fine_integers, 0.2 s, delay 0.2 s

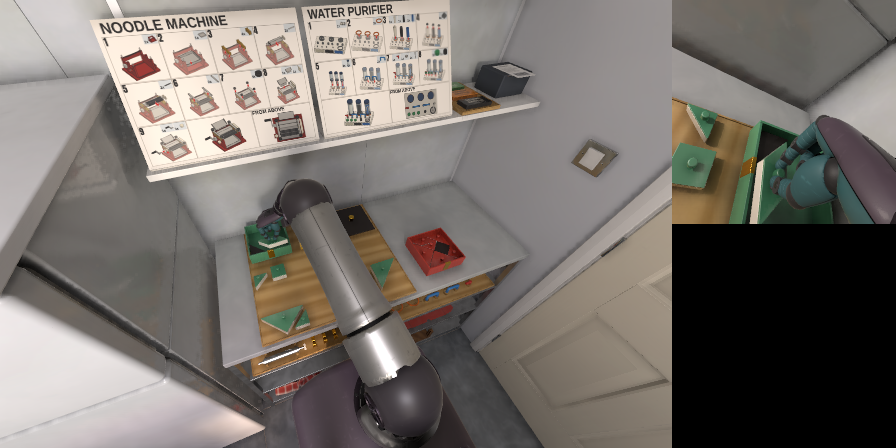R 690 141 937, -1 0 -100, 29 96 0, 1, tips 14 34 125, 16 57 126, 6 44 69, -10 40 62, -22 40 56. Base. Camera 20 127 1697, 63 -23 -74, -34 -94 0
69031,14119,93688,-4626,-31013,38,109,1446,3429,12461,1577,5687,12644,647,4388,6858,-1010,4031,6157,-2162,3958,5579,0,0,0

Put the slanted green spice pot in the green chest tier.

69747,13964,93551,-4202,-31102,-38,0,1514,3997,12321,1654,5161,12455,643,4388,6897,-1018,4044,6128,-2098,3928,5585,-24,22,2
